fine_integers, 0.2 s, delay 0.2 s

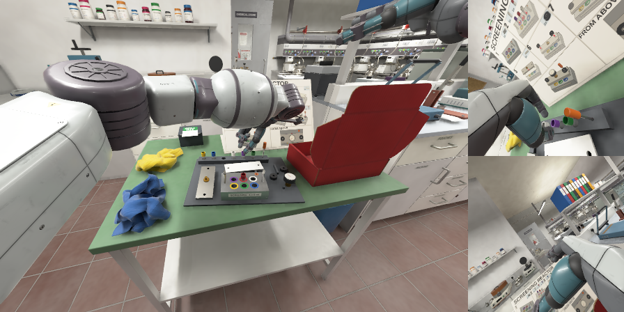R 650 -362 452, 78 57 -26, 62 -75 24, 119, tips 21 -14 152, 30 130 154, 6 130 155. L 824 -166 82, -6 42 -90, -96 -28 -7, 12, tips 21 -36 153, 23 -81 155, 9 -54 92. Camera 265 -17 403, 83 -16 -54, -19 -98 0
65012,-36249,45248,-21052,-9891,-17492,11900,2129,-1357,15191,2995,12958,15361,574,13026,15452,82389,-16576,8218,-22479,16586,4440,1175,2135,-3557,15299,2299,-8124,15457,865,-5419,9246

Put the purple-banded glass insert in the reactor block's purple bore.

65013,-36262,45236,-21048,-9892,-17491,11900,2125,-1353,15192,2996,12954,15362,572,13023,15453,82369,-16862,6379,-22477,16588,4440,1150,2142,-3541,15300,2259,-8118,15452,860,-5351,9189
